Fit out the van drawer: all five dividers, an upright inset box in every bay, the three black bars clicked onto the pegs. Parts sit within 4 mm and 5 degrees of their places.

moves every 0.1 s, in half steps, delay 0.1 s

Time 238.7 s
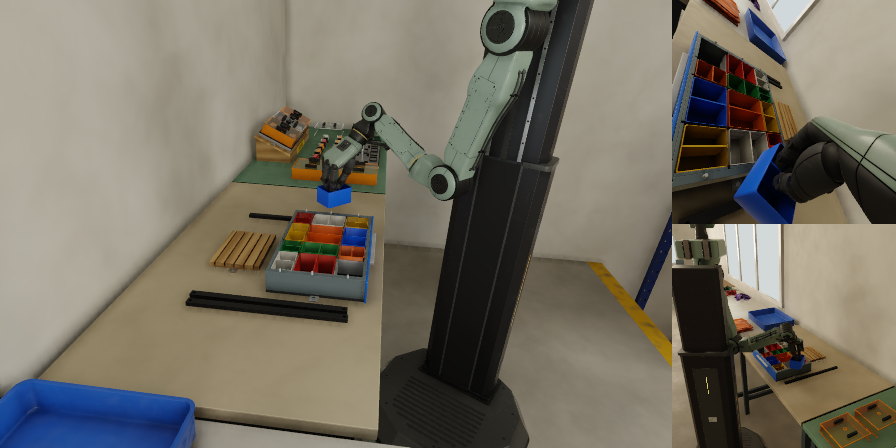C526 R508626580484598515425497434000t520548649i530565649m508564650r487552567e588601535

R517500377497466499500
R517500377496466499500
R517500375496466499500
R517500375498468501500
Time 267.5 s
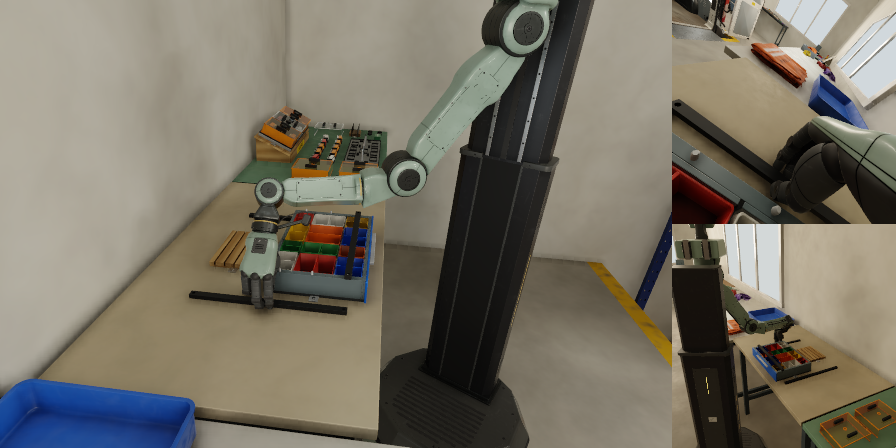C526 R466658470500600500488500401013t520537649i531569650m508569650r487548576e549588511

R501482497r500500497
R500458500t501516496m499493497r500501497
R501434502r500501497
R503418501
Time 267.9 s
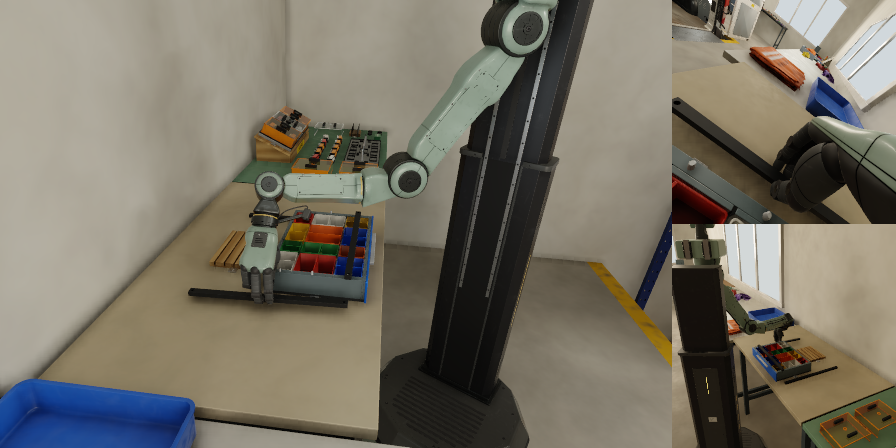C526 R467652469500600500488500401013t520537649i531569650m508570650r487549572e550588511

R500418500r500501497
R499432498
R499454498
R500480500r500502499
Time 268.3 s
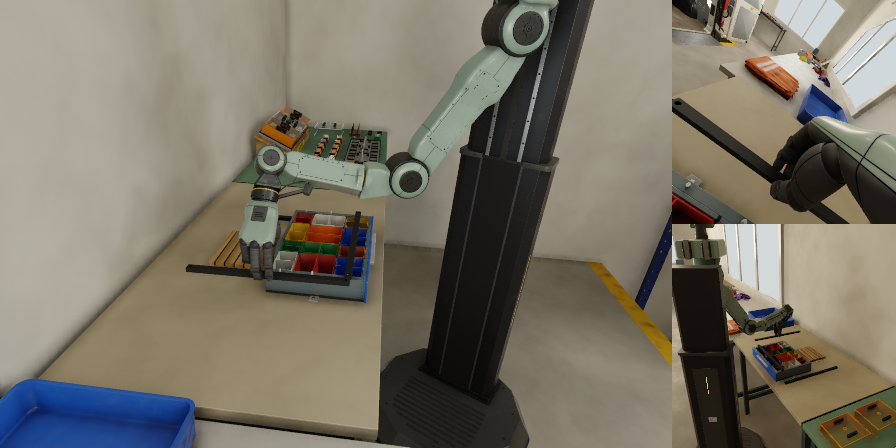C526 R467636469499600500488500401013t520537649i531569650m508570650r487550568e551589511

R500496500
hold
hold
hold
R507500512500510500500
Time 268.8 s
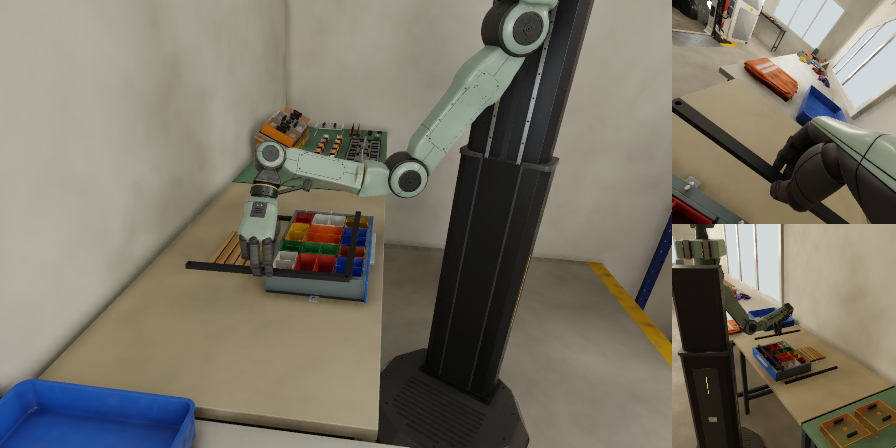C526 R467635469500600500488500401013t520537649i531569650m508570650r487552568e550588511

R515498529500520500500
R523498545500532500500
R528498556500540500500
R535500562500546500500
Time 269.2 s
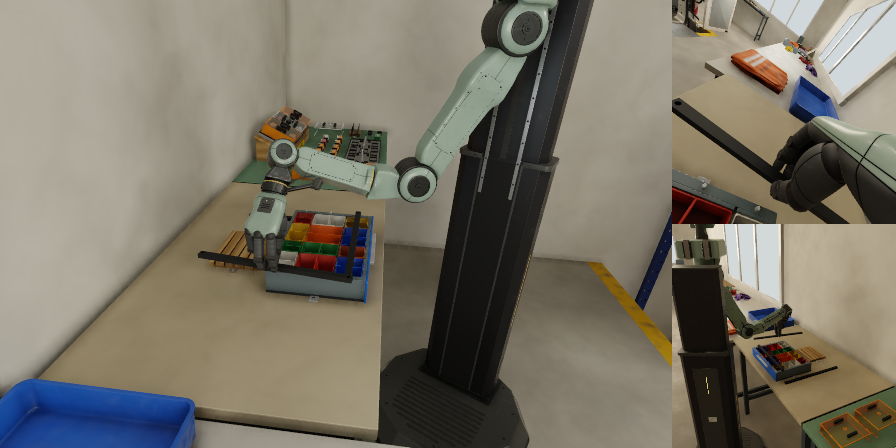C526 R470635477500600500470500405013t519538649i531569650m508570650r487552568e557592513

R534500566500550500500
R535500568500550500500
R535500568502550499500
R535500568502550499500
